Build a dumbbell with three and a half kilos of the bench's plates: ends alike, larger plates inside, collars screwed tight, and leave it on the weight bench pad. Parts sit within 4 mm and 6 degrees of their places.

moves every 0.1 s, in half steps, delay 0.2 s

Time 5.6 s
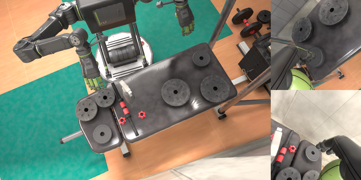C571 R430738347500600499527500404096t515488623i521606624m504606625r487607622l472604602e347712372 L533752423501594534463469588096t515512623i521394624m504394625r487393622l472396602e552708499

L549512448482492500500e532568467
L556520439479490501500e532578460
L561528432480488499500e530584455
L561536428480486499500e526588444
L560546425483484498500e520596438
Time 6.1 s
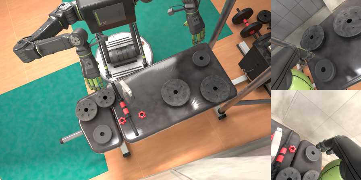C571 R431738346500600499527500404096t515488623i521606624m504606625r487607622l472604602e347712372 L547756409498598519457482589096t515512623i521394624m504394625r487393622l472396602e559723493

L555554423486484497500e513596435
L546562422488484496500
L536566424492486494500
L525566428495488493500
L514562433496490494500e483574428
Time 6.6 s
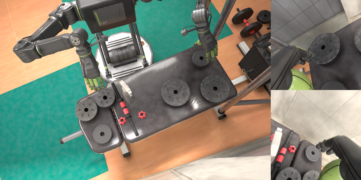C571 R431738346499600499527500404096t515488623i521606624m504606625r487607622l472604602e347712372 L562770387497600506444494583096t515512623i521394624m504394625r487393622l472396602e563746477

L505556442498492495500e478568433
L498550452501494494500
L495538462499494493500
L494526472498496495500
L494514486
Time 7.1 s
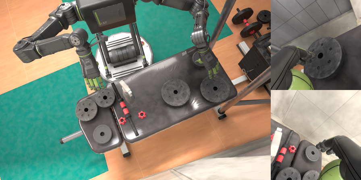C571 R430738346499600499527500404096t515488623i521606624m504606625r487607622l472604602e347712372 L565786371502600505438497578096t515512623i521394624m504394625r487393622l472396602e559764459

L497504496501500498500
L497500501
hold
hold
hold
hold
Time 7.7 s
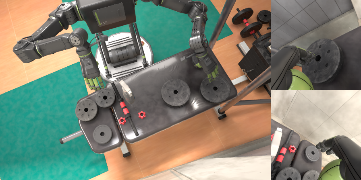C571 R431738346500600499527500404096t515488623i521606624m504606625r487607622l472604602e347712372 L565788368504600505437498577096t515512623i521394624m504394625r487393622l472396602e558766455

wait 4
R498504504501500498500
R500506509505500494500
R504510513512500490500
R507512517517502488500
R511514523521502486500e512500495
R514514530525504481500
R516512535530506477500
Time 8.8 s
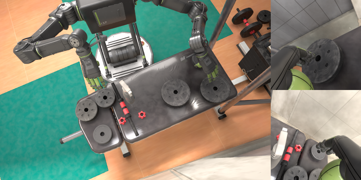C571 R432739349506600507526506404096t515488623i521606624m504606625r487607622l472604602e346714371 L565788368504600505437498577096t515512623i521394624m504394625r487393622l472396602e558766455

R518512540536506473500e504516493
R519506546542508470500e500514496
R522500549548510468500e500516496
R523492552553512466500e503518495
R521480551557516466500e500518496
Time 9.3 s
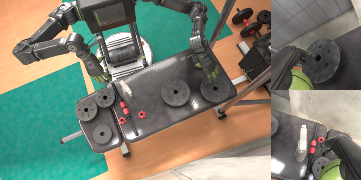C571 R439741360528589536525529408096t515488623i521606624m504606625r487607622l472604602e343717372 L565788368504600505437498577096t515512623i521394624m504394625r487393622l472396602e558766455

R520468548563520465500e497522496
R519458546570522464500e497524496
R517446538576522465500e495524497 Le495508493
R510434525582524466500e494526499
R504426511587526466500e493526501
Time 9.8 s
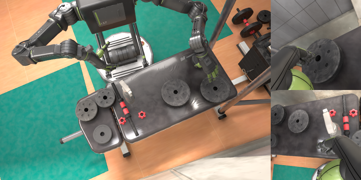C571 R447733375560543567528568432096t515488623i521606624m504606625r487607622l472604602e337724374 L565788368504600505437498577096t515512623i521394624m504394625r487393622l472396602e558766455

R496418496592528468500e492524503
R489414478598528471500e492526503
R480418461602526471500e491526504
R469422442607526471500e487522509
R460434424610524473500e489524508
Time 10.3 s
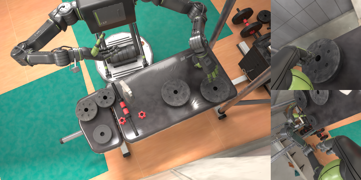C571 R449708375579467552543590493096t515488623i521606624m504606625r487607622l472604602e330731378 L565788368504600505437498577096t515512623i521394624m504394625r487393622l472396602e557767455

R451448410612520474500e491522509
R445464400612518474500e489518508
R445482400607516474500e492512507 L497500501
R450498409602512476500e496512504
R458510420592510477500e501504498
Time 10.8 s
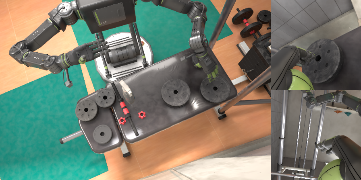C571 R438690350568431475567545559096t515488623i521606624m504606625r487607622l472604602e323737384 L565788368504600505437498577096t515512623i521394624m504394625r487393622l472396602e557767455

R471520434584508480500e505498494
R484530447577506485500e508492488
R493538461572506491500e511494488
R498548470568504494500e513492487 Le498502495
R501554480566500498500
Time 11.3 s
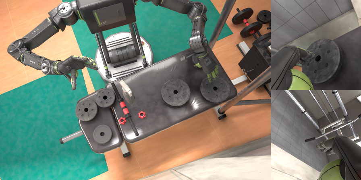C571 R428694327553467422575475561096t515488623i521606624m504606625r487607622l472604602e320738387 L565788368504600505437498578096t515512623i521394624m504394625r487393622l472396602e557767455

R505560491564498501500
R504562500562498502500e515502483
R506566510561496504500e518502482
R506564519557494507500
R505560525553492507500
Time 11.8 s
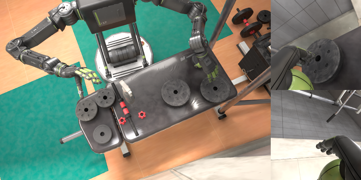C571 R430711321552519417575444534096t515488623i521606624m504606625r487607622l472604602e319736388 L565788368504600505437498577096t515512623i521394624m504394625r487393622l472396602e557767455

R504556531550492507500
R504550536547490508500e514492485
R504544540544490507500e514492485
R502540541539490506500e513488487
R499534542535490506500
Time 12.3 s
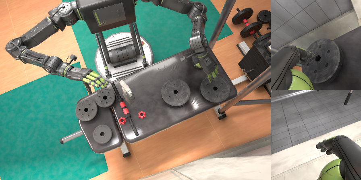C571 R433729330554559440578438510096t515488623i521606624m504606625r487607622l472604602e319735388 L565788368504600505437498577096t515512623i521394624m504394625r487393622l472396602e557767455

R498528539530490506500
R500524536529490506500
R500518531525492504500e515494483
R497514528519494503500e513488487
R495510522514494503500
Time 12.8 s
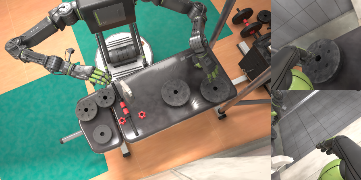C571 R434738341554578468581442498096t515488623i521606624m504606625r487607622l472604602e319734388 L565788368504600505437498577096t515512623i521394624m504394625r487393622l472396602e557767455

R495508515510496503500
R496504507506498501500
R498502504
hold
R496502503
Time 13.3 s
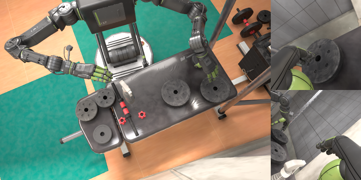C571 R434740347553582480583445494096t515488623i521606624m504606625r487607622l472604602e319733388 L565788368504600505437498577096t515512623i521394624m504394625r487393622l472396602e557767455

hold
hold
hold
R495502502
R493504501
hold
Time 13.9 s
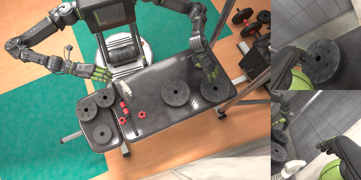C571 R434741347553582480583445494096t515488623i521606624m504606625r487607622l472604602e319733388 L565788368504600505437498577096t515512623i521394624m504394625r487393622l472396602e557767455

hold
hold
R489510478502494501500t500510501i500490501m500489500r500489500l500492504 L507502481502500501500t500496501i500505501m500505500r500505500l500503502
R479524453504486504500t500512501i500488501m500488500r500488500l500491505 L520502461505500503500
R477542430507480508500t500513501i500487500m500488500r500489500 L534500446506500505500i500507501m500505500r500505500l500503502
R481554418508476511500t500512500i500489500m500488500r500488500l501493503 L550494440506502505500t500495500m500505500r500505500l500504502
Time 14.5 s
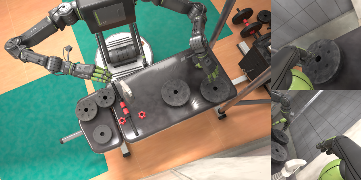C571 R433741345553583482583445495096t515490624i521603625m504604625r488604622l472603603e319734388 L566788366503600506437498577096t515511623i521396625m504395625r487394622l472396603e557767453

R493566425509472513500t500512500i500488500m500488500r500488500l501491503e583518430 L565488448504502506500t500487502i500506501m500503500
R508578435505470516500t500512500i500488500m500488500r500488500l501490502e597514428 L570486459501500507500t500497500i500501500m500502500
R524586449503470517500t500511500i500489500m500489500r500489500l500487501e605518434 L558496474496500507500t500486501i500507500m500504500
R532590460500470518500t500510500i500495500m500497500r500494500l500492500e613518441 L541504485496500504500t500504499i500498499m500501500
R535594471498472517500t500501500i500497500m500496500r500496500l500498500e616518449 L521504495496500503500
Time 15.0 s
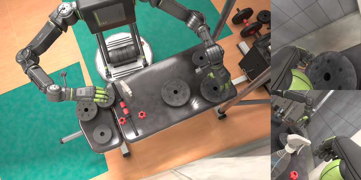C571 R430757326546589500588454512057t515511624i521582625m504583625r488583622l473587609e334740375 L581787352496599511438489578082t515500625i521405626m504402625r488402622l472402605e553763436

R537594481498472517500t500501500i500498500m500498500r500498500l500498500e618520461
R533596488496472516500t501517496i500489498m500493498e622520468
R529596492496474516500t500501500i500499500m500499500 L497500505
R517580497495478513500i500503500
R507560504496482512500m500502501
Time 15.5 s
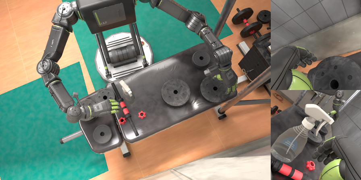C571 R440783318530595511587468537038t515521624i521573625m504575625r488576622l473578610e360746363 L586787349493599508438489578085t515503624i521403625m504403625r488402622l472402606e552761433

R500532504497490505500
Rt500499500
R497500505
R497500505500500500500
hold
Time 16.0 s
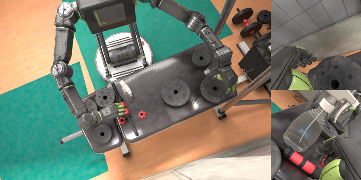C571 R442796318521597512583476549042t515518625i521575625m504575625r488576622l473578610e374750362 L587787349493599508438489578086t515504624i521403625m504403625r488402622l472402606e552761434

hold
R509512513
R520526519
R524534523
R524534523
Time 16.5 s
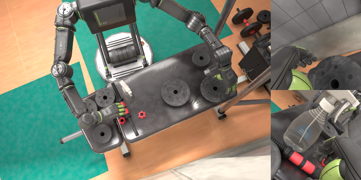C571 R443797318521597512583476549042t515518624i521575625m504575625r488576622l473578610e375750362 L587787349493599508438489578086t515504624i521403625m504403625r488402622l472402606e552761434

R520536519498498499500
R516538517
R511540514500500500500
R507538513
R503522508
